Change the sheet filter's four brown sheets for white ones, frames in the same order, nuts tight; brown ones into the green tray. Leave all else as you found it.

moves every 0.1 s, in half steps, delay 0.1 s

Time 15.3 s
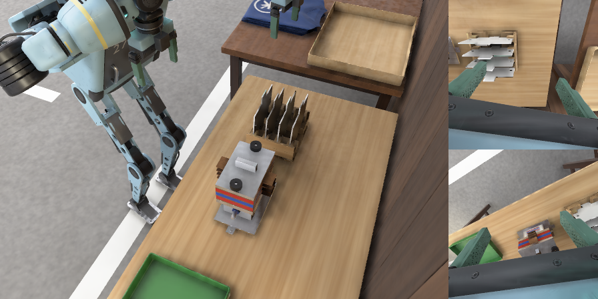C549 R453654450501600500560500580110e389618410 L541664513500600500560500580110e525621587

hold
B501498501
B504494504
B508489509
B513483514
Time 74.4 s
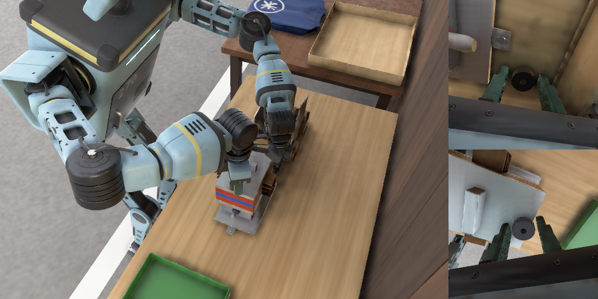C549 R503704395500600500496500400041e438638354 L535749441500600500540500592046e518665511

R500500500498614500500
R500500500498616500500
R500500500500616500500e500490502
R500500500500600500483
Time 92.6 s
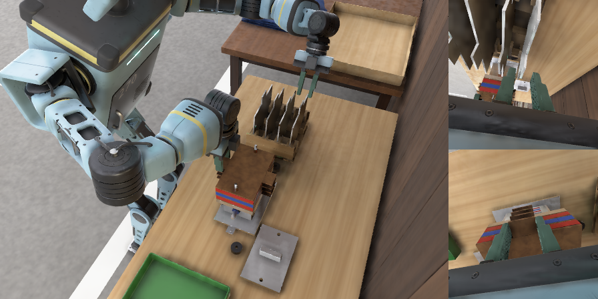C549 R494710419500600500540500592039e445642359 L557702477479585451592500460024e519670562

R498418498
R494420489
R478434461
R461456434e435482460
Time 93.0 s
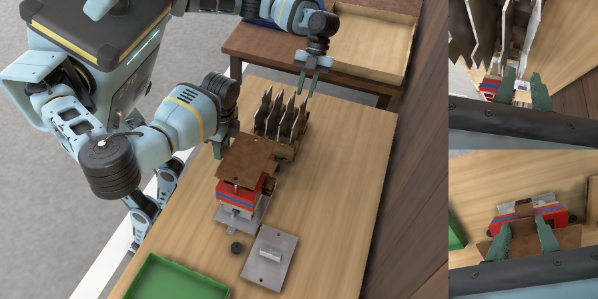C549 R493693417500600500540500592039e440635356 L557702478479584451592500460024e519670562

R448486416e415496449
R443510404e403514447
R439524401e398524452
R439528401500502502500e396530460
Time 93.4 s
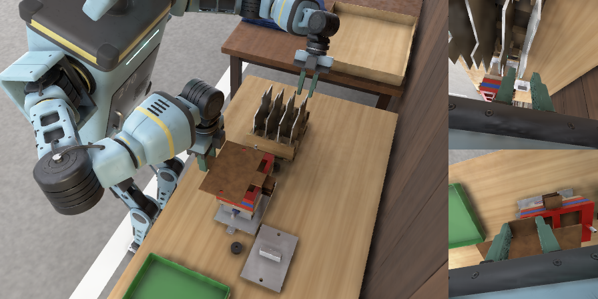C549 R481691398500600500540499592039e419637345 L557702477479584451592500460024e519670562

R441524402e398528470
R441526402e396524478
R441528402
R441526402
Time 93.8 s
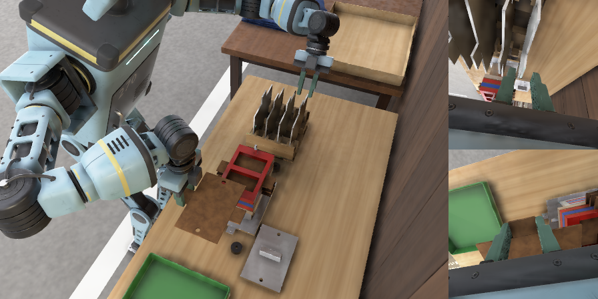C549 R467698373500600501540499591039e396643340 L557703477479584451592500460024e519670562

R439526401
R439526401
R441526402500502500500
R443530402
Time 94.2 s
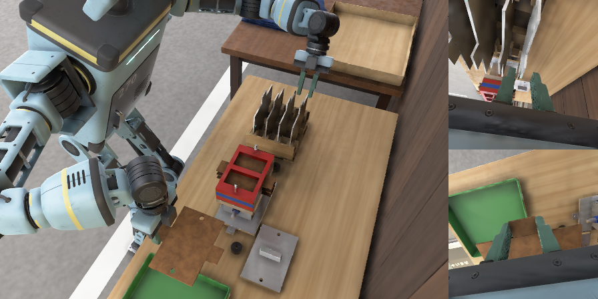C549 R456703354500600500541500591039e377648341 L557702477479584451592500460024e519670562

R448544409
R453562421
R465586444
R479604465
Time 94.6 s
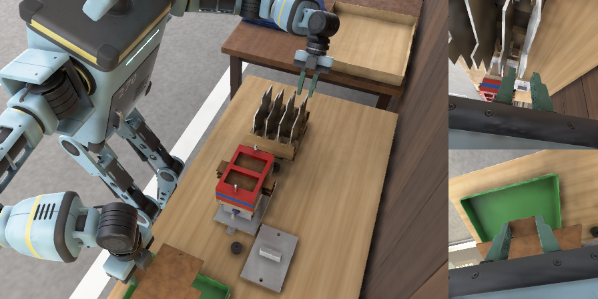C549 R445714335500600501541499591039e368651343 L557702477479584451592500460024e519670562

R491612484
R497612495
R500598500
R500574502
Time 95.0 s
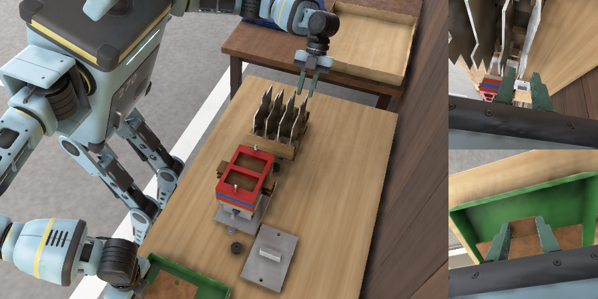C549 R443739332500600501541500591039e373654342 L557702477479585451592500460024e519670562

R500542502e520500494
R500518502500500500517e513496497
R502504498e506500499
hold
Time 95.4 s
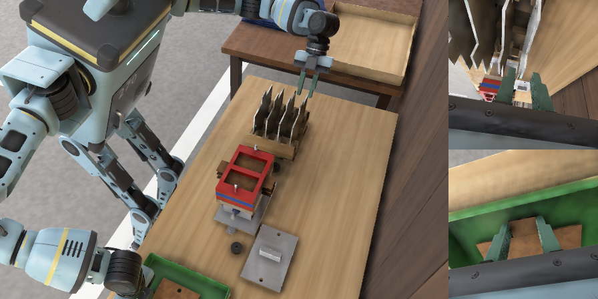C549 R443747332500600500541500591054e376655341 L557702477479585451592500460024e519670562

hold
hold
hold
R502462500
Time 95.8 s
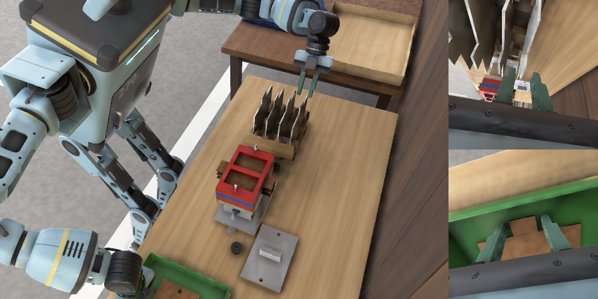C549 R443747332500600500541500591056e376655341 L557702477479585451592500460024e519670562

R502424500
R500398502
R500386502
R502380500
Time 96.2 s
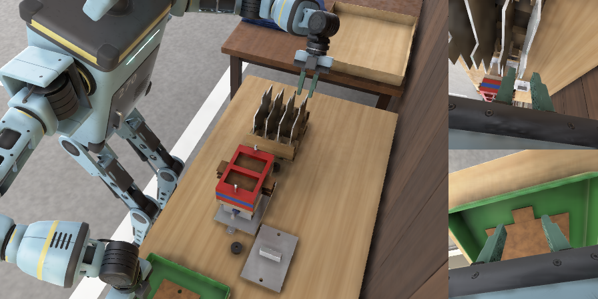C549 R443730332500600500541500591056e368652343 L557702477479584451592500460024e519670562

R505380505
R520388523
R536402542500500500496
R558432565
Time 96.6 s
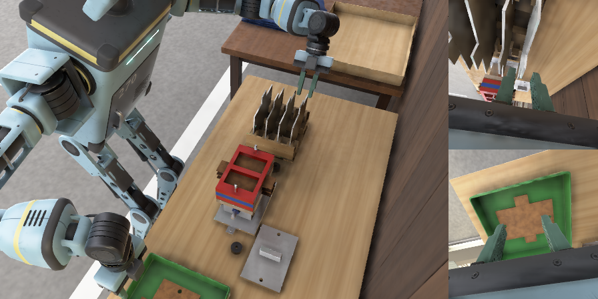C549 R446705335501600500541500591056e369650343 L557702477479585451592500460024e519670562

R573464583500500502497e572478480
R579486590e585476485
R579494590e590476490
R579500592e599476496
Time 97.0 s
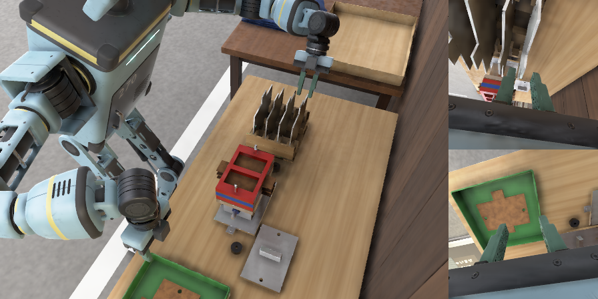C549 R461697353500600499541501591049e387645340 L557702477479585451592500460024e519670562

R581500593500498500495
R581498593
R581498593
R579498592e607486527
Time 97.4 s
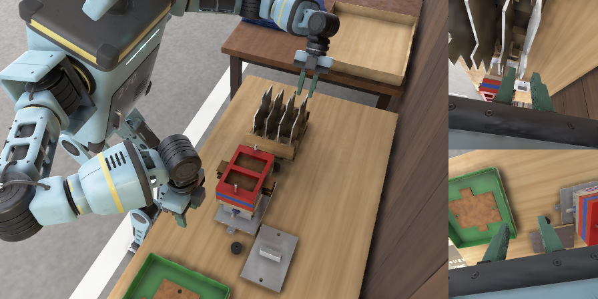C549 R478697374499600499540501591044e411641342 L557702477479585451592500460024e519670562

R579498592500500498495e607480537
R581498593
R579498592500498498497
R579500592
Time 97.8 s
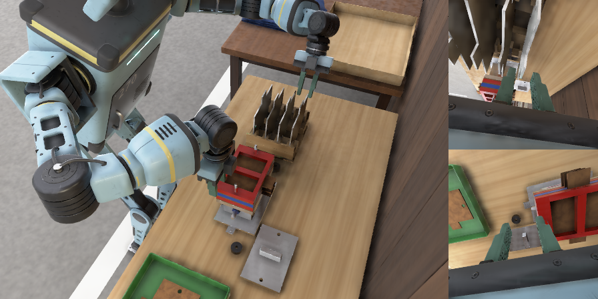C549 R495697395500600499540501592036e435638352 L557702477479585451592500460024e519670562

R576502585
R556522563e565506550
R531542537e537514530
R511532515
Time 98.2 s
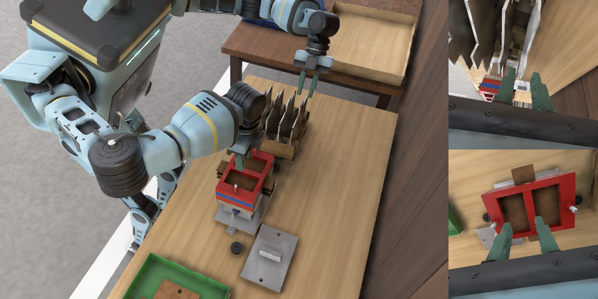C549 R509700411499600499540501592036e449640363 L557703478479585451592500460024e519670562

R504510503
hold
hold
R498518498
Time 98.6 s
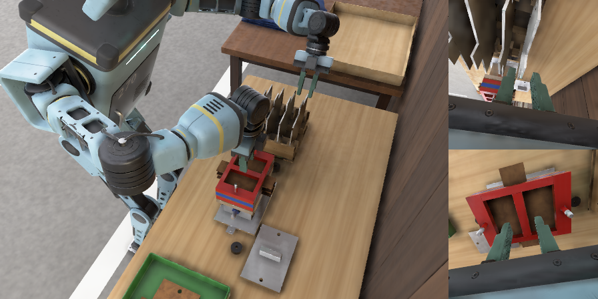C549 R510703412500600500540500592036e450641364 L557702477479585451592500460024e519670562

R498534498
R500542498
R502538500
R500528500
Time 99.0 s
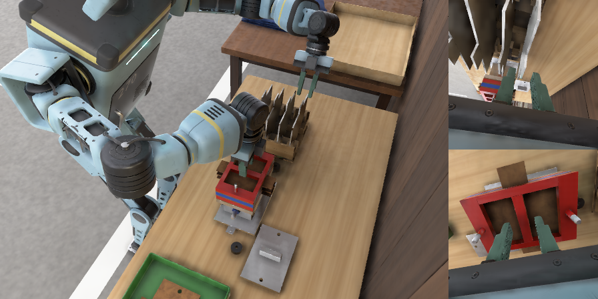C549 R510710412500600500540500592036e450645363 L557702477479585451592500460024e519670562

R500514500
hold
hold
R500500500500500500464
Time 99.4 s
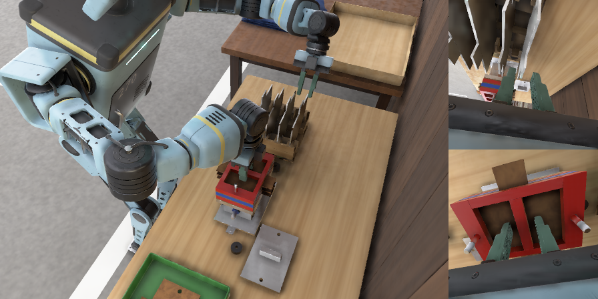C549 R510713412500600500540500592036e450646363 L557702477479585451592500460024e519670562

hold
hold
hold
hold
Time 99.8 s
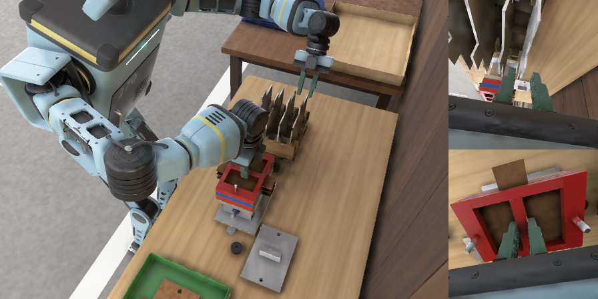C549 R510713412500600500540500592015e450646363 L557702477479585451592500460024e519670562

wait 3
R500466500
R500432500
R498414500
R490414498e490456498
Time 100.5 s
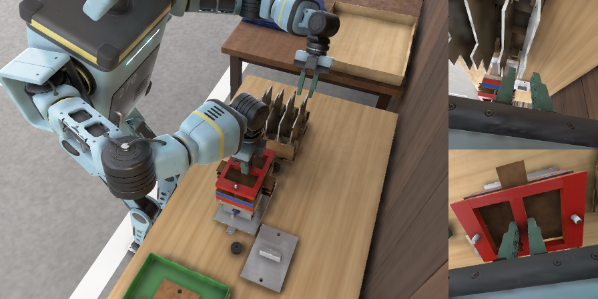C549 R510703412500600500540500592015e449640363 L557702477479585451592500460024e519670562

R466430489e471460482
R433456478e449474463
R409496468e430500446
R397530464e422516445
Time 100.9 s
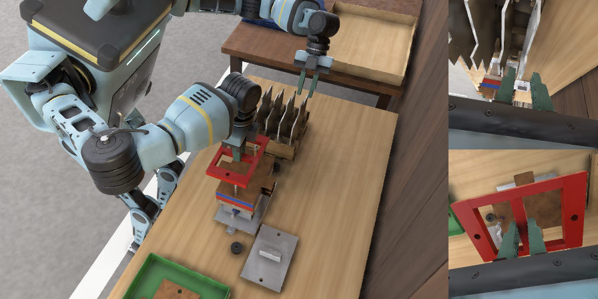C549 R500691408501600499540500592015e439635356 L557702477479584451592500460024e519670562

R395554464e415528445
R399558464e414528453
R407570468
R420584473
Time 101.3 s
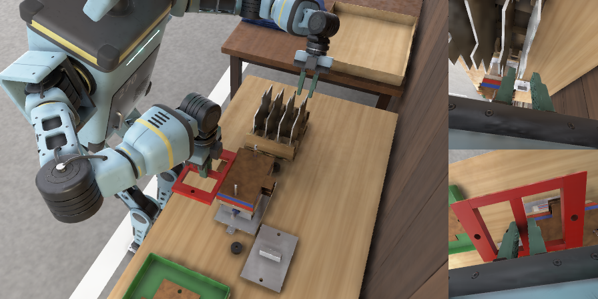C549 R478702400501600500540500592015e420642345 L557702477479584451592500460024e519670562

R443604482
R468614489
R487620495e504548501
R496618497e519546508
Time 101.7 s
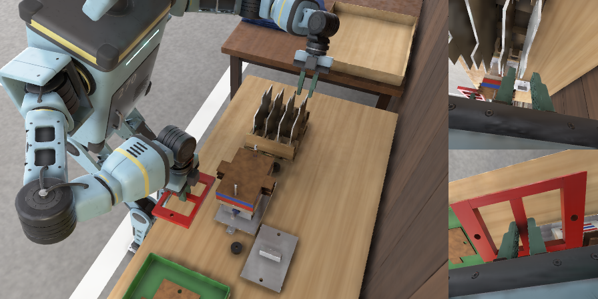C549 R467726397500600500540500592015e415653343 L557702477479585451592500460024e519670562

R498600500
R498578500
R500546500
R502520500500500500521
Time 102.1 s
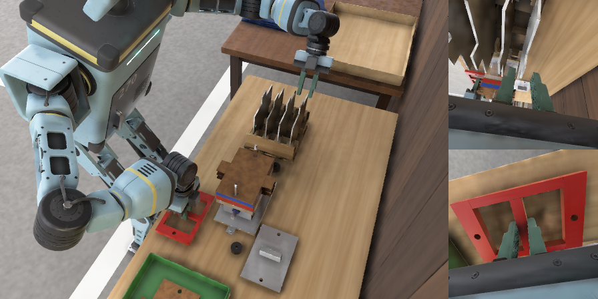C549 R466746397500600500540500592015e418661344 L557702477479585451592500460024e519670562

hold
hold
hold
R498500500
